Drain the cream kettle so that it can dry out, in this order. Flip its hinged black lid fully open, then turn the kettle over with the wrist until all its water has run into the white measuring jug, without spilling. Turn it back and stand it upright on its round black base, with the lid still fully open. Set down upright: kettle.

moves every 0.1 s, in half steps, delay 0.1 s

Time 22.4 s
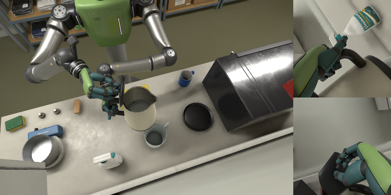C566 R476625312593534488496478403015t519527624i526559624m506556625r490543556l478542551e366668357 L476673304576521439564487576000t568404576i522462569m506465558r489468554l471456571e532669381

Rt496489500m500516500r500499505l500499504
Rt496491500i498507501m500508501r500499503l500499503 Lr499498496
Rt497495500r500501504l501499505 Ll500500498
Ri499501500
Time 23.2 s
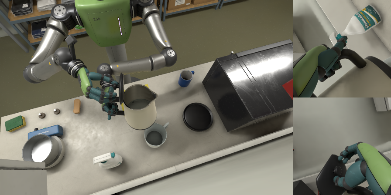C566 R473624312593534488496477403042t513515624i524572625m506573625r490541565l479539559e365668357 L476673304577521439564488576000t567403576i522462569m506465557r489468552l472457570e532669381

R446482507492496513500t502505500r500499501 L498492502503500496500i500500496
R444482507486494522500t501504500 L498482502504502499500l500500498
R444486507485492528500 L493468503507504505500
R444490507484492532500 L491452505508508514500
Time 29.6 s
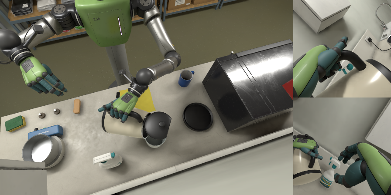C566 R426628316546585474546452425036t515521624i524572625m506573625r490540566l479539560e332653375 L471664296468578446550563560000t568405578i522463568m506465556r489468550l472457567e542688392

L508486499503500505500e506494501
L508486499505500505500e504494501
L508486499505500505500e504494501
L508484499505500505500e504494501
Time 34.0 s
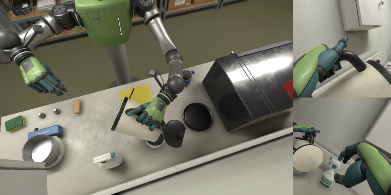C566 R426628316546585474546452425036t515521624i524572625m506573625r490540566l479539560e332653375 L493650288430558459513568572000t568405579i522464567m506466555r488468549l472457566e544688393

L521492494506500511500e502498500
L523492494506500513500e502498500
L526492492505500515500
L528494491507500516500
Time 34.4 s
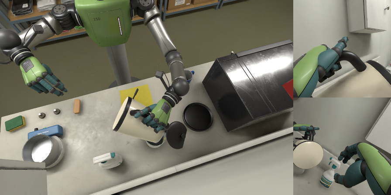C566 R426628316546585474546452425036t515521624i524572625m506573625r490540566l479539560e332653375 L498649286424552460507567574000t568405579i522464567m506466555r488468549l472457566e543688393

L528496491507500516500
L528494493507500516500
L521494496506500513500
L511494498
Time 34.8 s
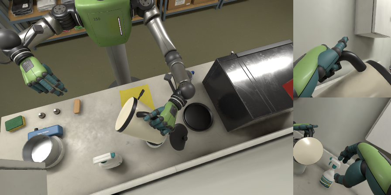C566 R426628316546585474546452425036t515521624i524572625m506573625r490540566l479539560e332653375 L504649284419544462500564576000t567405579i522464567m506466555r488468549l472457566e543688392

L504496501504500503500
hold
hold
L500496500
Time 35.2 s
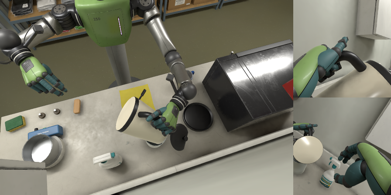C566 R426628316546585474546452425036t515521624i524572625m506573625r490540566l479539560e332653375 L504649284418543462498564577000t567405579i522464567m506466555r488468549l472457566e543688392

hold
hold
hold
hold
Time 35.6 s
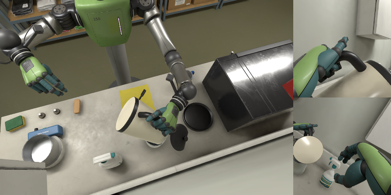C566 R426628316546585474546452425036t515521624i524572625m506573625r490540566l479539560e332653375 L504649284418543462498564577000t567405579i522464567m506466555r488468549l472457566e543688392

hold
hold
hold
hold
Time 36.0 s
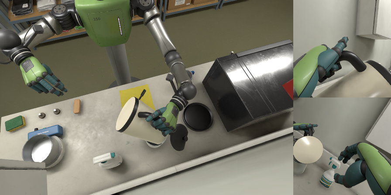C566 R426628316546585474546452425036t515521624i524572625m506573625r490540566l479539560e332653375 L504649284418543462498564577000t567405579i522464567m506466555r488468549l472457566e543688392

hold
hold
hold
hold
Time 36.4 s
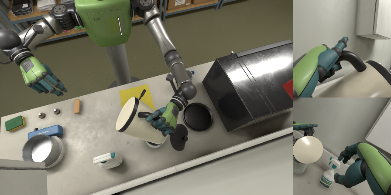C566 R426628316546585474546452425036t515521624i524572625m506573625r490540566l479539560e332653375 L504649284418543462498564577000t567405579i522464567m506466555r488468549l472457566e543688392

hold
hold
L489496504501500496500
L478494508497498493500
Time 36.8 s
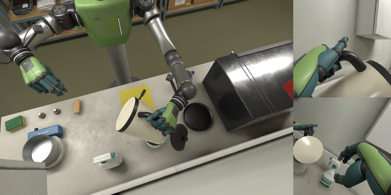C566 R426628316546585474546452425036t515521624i524572625m506573625r490540566l479539560e332653375 L504649284418544462499564577000t567405579i522464567m506466555r488468549l472457566e543688392

L472492509497496491500
L470492511496496489500
L472494511496498489500
L474496510498498489500
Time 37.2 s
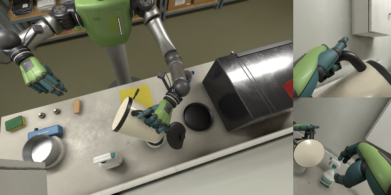C566 R426628316546585474546452425036t515521624i524572625m506573625r490540566l479539560e332653375 L498648286423548458502568574000t567405579i522464567m506466555r488468549l472457566e543689393

L478496508498498489500
L481498507497500491500
L483498507499500492500
L483500507499500492500
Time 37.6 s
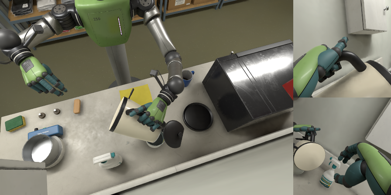C566 R426628316546585474546452425036t515521624i524572625m506573625r490540566l479539560e332653375 L493649287427553456507570572000t567405579i522464567m506466555r488468549l472457566e543689393

L486498508499500492500
L489500506499500492500
L489500506499500492500
L487500506499500494500
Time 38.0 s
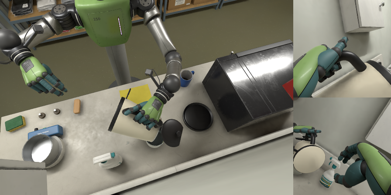C566 R426628316546585474546452425036t515521624i524572625m506573625r490540566l479539560e332653375 L490650288431557455512570570000t567405579i522464567m506466555r488468549l472457566e543689393

L487498506499500494500
L487500506499500492500
L489500506499500492500
L489500506499500492500
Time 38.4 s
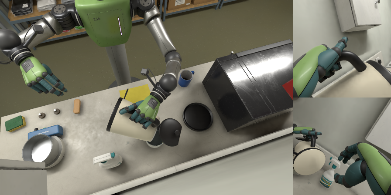C566 R426628316546585474546452425036t515521624i524572625m506573625r490540566l479539560e332653375 L487651289435560453516571569000t567405579i522464567m506466555r488468549l472457566e543689393

L489500506499500494500
L489500506499500494500
L489502506499500492500
L489502506499500492500
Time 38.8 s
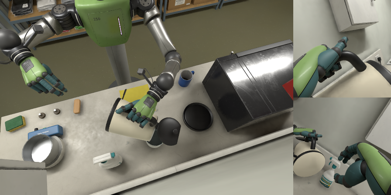C566 R426628316546585474546452425036t515521624i524572625m506573625r490540566l479539560e332653375 L484652290438562452520572567000t567405579i522464567m506466555r488468549l472457566e543689393

L489502506499500492500
L489500506501502492500
L489500506501500492500
L489502506499500494500
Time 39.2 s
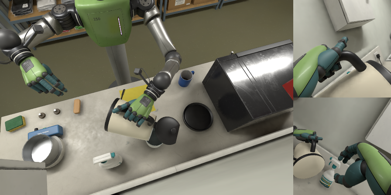C566 R426628316546585474546452425036t515521624i524572625m506573625r490540566l479539560e332653375 L482653291442565451524571566000t567405579i522464567m506466555r488468549l472457566e543689393

L489502506497500493500
L489502504499500492500
L489502506499500492500
L489502506499500492500
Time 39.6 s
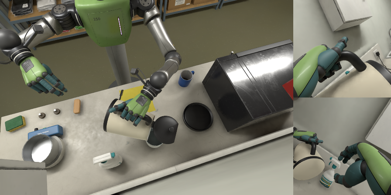C566 R426628316546585474546452425036t515521624i524572625m506573625r490540566l479539560e332653375 L479655292446567450528571565000t567405579i522464567m506466555r488468549l472457566e543689393

L491502507499500492500
L491502507499500492500
L491502507499500492500
L489502504499500492500
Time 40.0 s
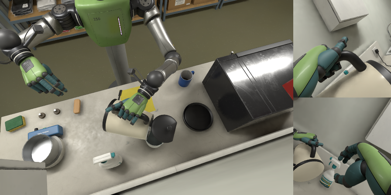C566 R426628316546585474546452425036t515521624i524572625m506573625r490540566l479539560e332653375 L477657293450569448532570563000t567405579i522464567m506466555r488468549l472457566e542689393

L489502504499500492500
L489502506499500492500
L491504507499500492500
L491504505499500492500
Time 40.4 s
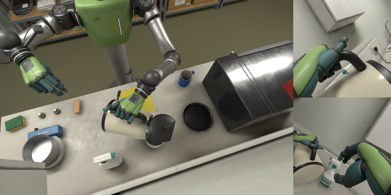C566 R426628316546585474546452425036t515521624i524572625m506573625r490540566l479539560e332653375 L474658294454571447536570562000t567405579i522464567m506466555r488468549l472457566e542689393

L491504505499500492500
L491502507499500492500
L491504507499502492500
L491504507499502492500
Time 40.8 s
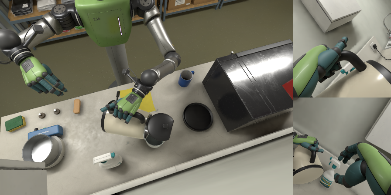C566 R426628316546585474546452425036t515521624i524572625m506573625r490540566l479539560e332653375 L472660295458573446540569561000t567405579i522464567m506466555r488468549l472457566e542690393

L491502505498500489500
L491502505498500489500
L491504507499500492500
L491504507499500492500
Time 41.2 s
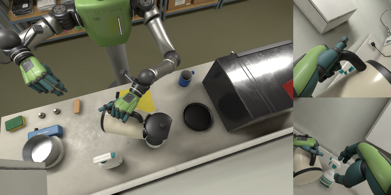C566 R426628316546585474546452425036t515521624i524572625m506573625r490540566l479539560e332653375 L470662295462574444545567559000t567405579i522464567m506466555r488468549l472457566e542689393

L489504506499500492500
L491502505499500492500
L491502505499500492500
L491502507500500490500
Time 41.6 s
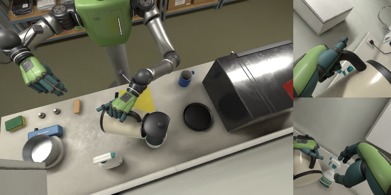C566 R426628316546585474546452425036t515521624i524572625m506573625r490540566l479539560e332653375 L469664296466575443548566558000t567405579i522464567m506466555r488468549l472457566e541690393

L491504507498500489500
L491504505497500491500
L491504505499500492500
L491502507500500490500
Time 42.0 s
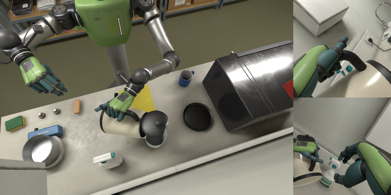C566 R426628316546585474546452425036t515521624i524572625m506573625r490540566l479539560e332653375 L467666297471575441552564556000t567405578i522464567m506466555r488468549l472457566e540690392

L493502507500500490500
L493502505497500491500
L491504505498500489500
L491506507498500489500
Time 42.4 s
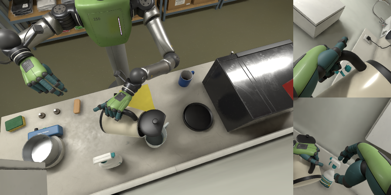C566 R426628316546585474546452425036t515521624i524572625m506573625r490540566l479539560e332653375 L465668297476576439556562555000t567405578i522464567m506466555r488468549l472457566e540690392

L491504507498500489500
L491506507498500487500
L489506506498500486500
L489506506498500486500
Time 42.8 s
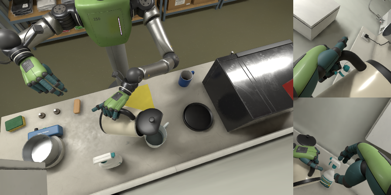C566 R426628316546585474546452425036t515521624i524572625m506573625r490540566l479539560e332653375 L463670298482576438561559553000t567405578i522464567m506466555r488468549l472457566e539690392

L489506506498500487500
L489506506496500485500
L488506508497500483500
L488506508497500483500
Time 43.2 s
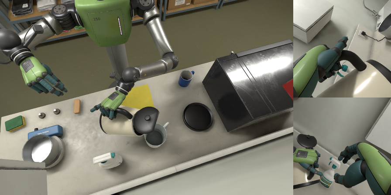C566 R426628316546585474546452425036t515521624i524572625m506573625r490540566l479539560e332653375 L461673299489575435566554552000t567405578i522464567m506466555r488468549l472457566e538690391

L489506506496500485500
L491504507498500486500l500500498
L495500505500500490500
hold
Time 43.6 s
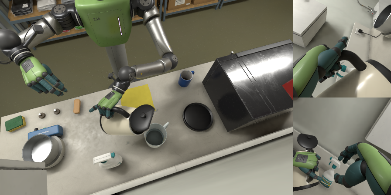C566 R426628316546585474546452425036t515521624i524572625m506573625r490540566l479539560e332653375 L459675300496574433571549550000t567405578i522464567m506466555r488468549l472457566e537689390

hold
hold
L500496502500500498500
hold
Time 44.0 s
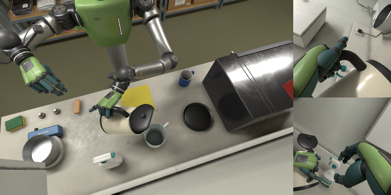C566 R426628316546585474546452425036t515521624i524572625m506573625r490540566l479539560e332653375 L459675300497574433571549550000t567405578i522464567m506466555r488468549l472457566e537689390

L504492501
L506486501501498496500
L510480502501498494500
L514472502501498492500
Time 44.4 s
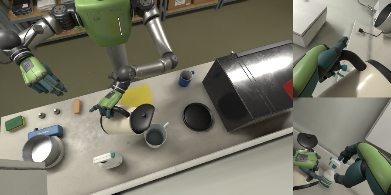C566 R426628316546585474546452425036t515521624i524572625m506573625r490540566l479539560e332653375 L460674300498574433571549551000t567405578i522464567m506466555r488468549l472457566e537689390

L522464502502494490500
L526456502502494490500
L530450503504494490500
L536446502502492488500
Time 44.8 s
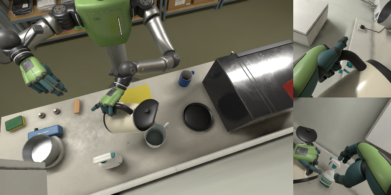C566 R426628316546585474546452425036t515521624i524572625m506573625r490540566l479539560e332653375 L465666300504574433572545553000t567405578i522464567m506466555r488468549l472457566e539684389

L542442503503490484500e519450493
L550440503503488482500e521444494
L563446501503486480500e525446498
L573458500504482476500e528454505
